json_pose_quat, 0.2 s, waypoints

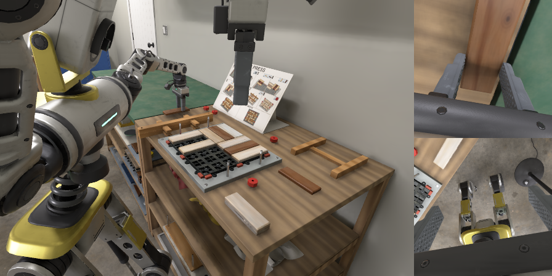R 394 -85 1258, 0 0 -100, 0 -100 0, 110. L 114 775 888, 0 1 -100, -62 78 1, 45. Base. Camera 378 -479 1364, -8 88 -46, 99 10 2
{"right": {"position": [0.394, -0.085, 1.258], "rotation": [0.000, 1.000, -0.001, 0.000], "gripper": 0.110}, "left": {"position": [0.114, 0.775, 0.888], "rotation": [0.001, -0.329, 0.944, 0.004], "gripper": 0.045}, "base": [0.000, 0.000, 0.000]}

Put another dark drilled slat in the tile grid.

{"right": {"position": [0.395, -0.087, 1.258]}, "left": {"position": [0.130, 0.732, 0.960], "rotation": [0.000, -0.181, 0.983, 0.002], "gripper": 0.036}}
